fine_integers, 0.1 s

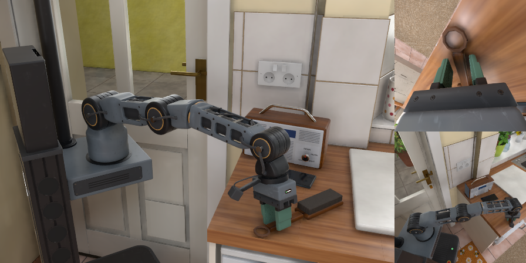R 278 -650 18, 1 -22 -97, -6 97 -22, 36. Camera -259 -1267 602, 43 81 -40, 88 -47 -1
27774,-65023,1800,-1000,31148,-3511,3602

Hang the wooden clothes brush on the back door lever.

27932,-65069,1499,-986,31129,-3529,2
